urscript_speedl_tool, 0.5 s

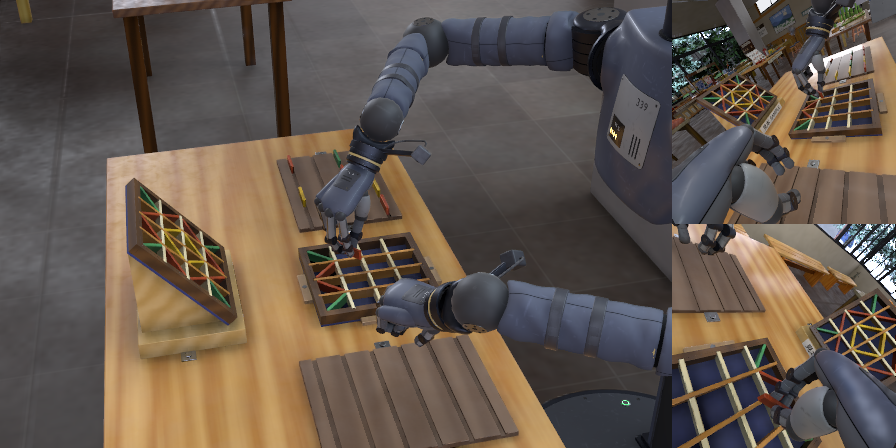R -7 860 1319, -1 100 -2, -68 -2 -73, 1, tips 15 37 124, 24 52 126, 7 53 126, -10 42 57, -22 41 51. L 79 836 1057, -6 94 33, 72 27 -64, 24, tips 15 -27 124, 24 -66 125, 6 -66 126, -10 -40 66, -21 -39 60. Base. Camera 929, -2 53 85, 100 3 0

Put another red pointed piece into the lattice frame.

speedl(in_tool([0.136, 0.077, 0.034, 0.01, 0.00, -0.28]), a=5) # right
rq_move(255) # right
set_thumb([0.000, 0.000, 0.000]) # right
set_index([0.000, 0.000, 0.000]) # right
set_middle([0.000, 0.000, 0.000]) # right
set_ring([0.000, 0.000, 0.000]) # right
set_little([0.000, 0.000, 0.000]) # right
speedl(in_tool([0.000, 0.000, 0.000, 0.00, 0.00, 0.00]), a=5) # left
rq_move(192) # left
set_thumb([0.000, 0.000, 0.000]) # left
set_index([0.000, 0.000, 0.000]) # left
set_middle([0.000, 0.000, 0.000]) # left
set_ring([0.000, 0.000, 0.000]) # left
set_little([0.000, 0.000, 0.000]) # left
set_base([0.000, 0.000, 0.000])
